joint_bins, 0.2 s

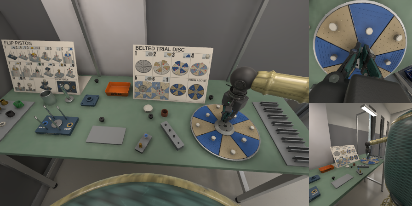R joints 104 50 72 121 -91 -84 109, 633 -196 55, 3 -12 -99, -64 -77 7, 8. Torso joints 603. Base. Head 17 47. Camera 127 22 602, 66 20 -73, 29 -96 0

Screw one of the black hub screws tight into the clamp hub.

127 127 126 127 126 130 128 0 128 128 128 128 128 128
